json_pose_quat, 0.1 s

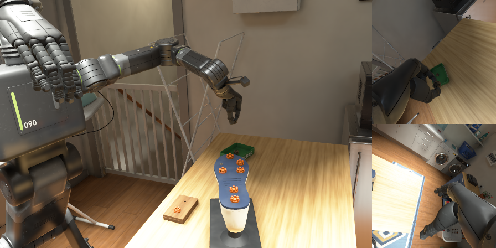R 441 -151 1359, 0 0 -100, 100 0 0, 96, tips 15 -12 123, 21 106 124, 4 106 125, -13 107 122, -28 104 102. L 374 543 1065, 0 -1 -100, 5 -100 1, 7, tips 15 -32 124, 15 -63 125, 6 -45 63, -10 -43 56, -22 -41 51. Base. Camera 949 -421 1480, -60 72 -35, 78 62 -6
{"right": {"position": [0.441, -0.151, 1.359], "rotation": [0.001, 0.707, 0.707, 0.000], "gripper": 0.096, "thumb": [0.015, -0.012, 0.123], "index": [0.021, 0.106, 0.124], "middle": [0.004, 0.106, 0.125], "ring": [-0.013, 0.107, 0.122], "little": [-0.028, 0.104, 0.102]}, "left": {"position": [0.374, 0.543, 1.065], "rotation": [0.006, 1.000, 0.027, 0.000], "gripper": 0.007, "thumb": [0.015, -0.032, 0.124], "index": [0.015, -0.063, 0.125], "middle": [0.006, -0.045, 0.063], "ring": [-0.010, -0.043, 0.056], "little": [-0.022, -0.041, 0.051]}, "base": [0.000, 0.000, 0.000]}

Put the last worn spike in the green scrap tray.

{"left": {"position": [0.351, 0.602, 1.049], "rotation": [0.000, 0.996, -0.086, 0.000], "gripper": 0.000, "thumb": [0.016, -0.044, 0.121], "index": [0.017, -0.052, 0.122], "middle": [0.006, -0.045, 0.064], "ring": [-0.011, -0.043, 0.057], "little": [-0.021, -0.042, 0.052]}}
